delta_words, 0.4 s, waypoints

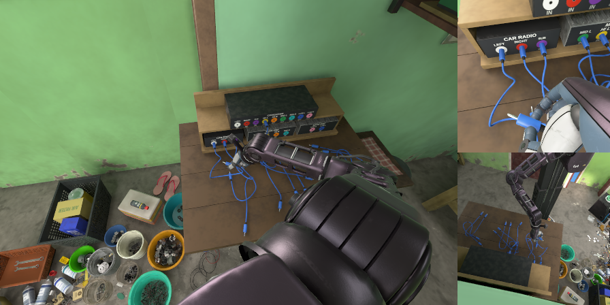R 3 636 399, -62 75 -23, 32 50 80, 2, tips 15 28 90, 15 47 91, 5 38 52, -9 36 47, -18 35 42. Base. Head -41 54. Camera 745, 0 81 59, 100 0 0

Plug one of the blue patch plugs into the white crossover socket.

R right 20 up 15 away 42 tipnear 6 cw 29 tipleft 3 close 2t502513494i503487493m500500500r500500500l500500500 B500500500 E500500
